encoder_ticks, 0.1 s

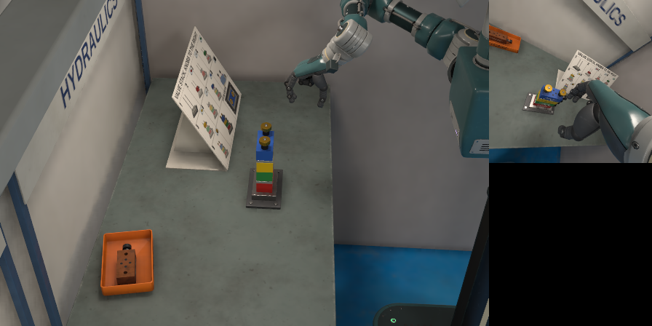R joints 103 40 -86 125 69 -103 100, 476 -75 332, 0 0 -100, 94 -34 0, 61, tips 15 9 124, 23 84 126, 6 85 125, -10 41 66, -21 39 59. Torso joints 792. Base. Camera 527 1407 1334, 6 -77 -64, -100 -7 -1
3225,2502,1071,3465,2835,877,3186,61,15,9,124,23,84,126,6,85,125,-10,41,66,-21,39,59,792,0,0,2048

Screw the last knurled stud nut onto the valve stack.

3231,2498,1066,3463,2844,873,3192,61,15,9,124,24,85,126,7,84,125,-10,41,66,-21,39,59,792,0,0,2048
